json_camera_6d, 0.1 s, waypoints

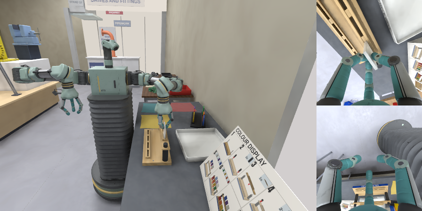R -519 36 941, -1 93 37, 56 -30 77, 44, tips 0 -30 146, 26 15 147, -26 15 146. L 31 117 872, 3 92 38, 100 -6 6, 5, tips 0 14 147, 7 -5 145, -7 -5 144. Base. Camera 617, 1 -93 -37
{"right": {"position": [-0.519, 0.036, 0.941], "rotation": [-0.828, -0.210, 0.520, 0.561, -0.300, 0.771], "gripper": 0.044, "thumb": [0.000, -0.030, 0.146], "index": [0.026, 0.015, 0.147], "middle": [-0.026, 0.015, 0.146]}, "left": {"position": [0.031, 0.117, 0.872], "rotation": [-0.074, -0.382, 0.921, 0.997, -0.060, 0.055], "gripper": 0.005, "thumb": [0.000, 0.014, 0.147], "index": [0.007, -0.005, 0.145], "middle": [-0.007, -0.005, 0.144]}, "base": [0.000, 0.000, 0.000]}

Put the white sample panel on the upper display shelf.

{"right": {"position": [-0.520, 0.036, 0.941], "rotation": [-0.827, -0.218, 0.517, 0.561, -0.303, 0.770], "gripper": 0.044, "thumb": [0.000, -0.030, 0.146], "index": [0.025, 0.015, 0.147], "middle": [-0.027, 0.016, 0.146]}, "left": {"position": [0.032, 0.125, 0.875], "rotation": [-0.075, -0.375, 0.924, 0.997, -0.050, 0.061], "gripper": 0.000, "thumb": [0.000, -0.001, 0.139], "index": [0.004, 0.006, 0.140], "middle": [-0.004, 0.004, 0.141]}, "base": [0.000, 0.000, 0.000]}
